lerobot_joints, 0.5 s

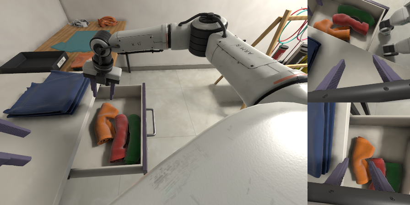R joints 93 26 -99 77 -89 65 -94, 602 -89 872, 24 21 -95, -53 -79 -30, 60. L joints 74 45 -57 104 -85 101 148, 443 164 961, -3 -29 -96, -100 0 3, 83. Torso joints 316. Base. Head -35 49. Camera 134 -45 1283, 54 -38 -75, -58 -81 0
{"right_j1.pos": 93.2, "right_j2.pos": 26.2, "right_j3.pos": -99.4, "right_j4.pos": 77.4, "right_j5.pos": -88.9, "right_j6.pos": 64.8, "right_j7.pos": -93.8, "right_grip.pos": 47, "left_j1.pos": 74.2, "left_j2.pos": 45.5, "left_j3.pos": -56.6, "left_j4.pos": 104.3, "left_j5.pos": -84.6, "left_j6.pos": 100.7, "left_j7.pos": 147.7, "left_grip.pos": 65, "t1.pos": 316.3, "forward.pos": 0.0, "left.pos": 0.0, "turn_left.pos": 0.0, "pan.pos": -35.4, "tilt.pos": 48.6}

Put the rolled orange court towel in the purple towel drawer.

{"right_j1.pos": 93.6, "right_j2.pos": 26.8, "right_j3.pos": -99.8, "right_j4.pos": 81.6, "right_j5.pos": -90.2, "right_j6.pos": 64.6, "right_j7.pos": -90.8, "right_grip.pos": 47, "left_j1.pos": 74.1, "left_j2.pos": 45.9, "left_j3.pos": -56.5, "left_j4.pos": 104.3, "left_j5.pos": -84.4, "left_j6.pos": 100.8, "left_j7.pos": 147.4, "left_grip.pos": 65, "t1.pos": 316.3, "forward.pos": 15.6, "left.pos": 0.0, "turn_left.pos": 0.0, "pan.pos": -35.3, "tilt.pos": 48.6}
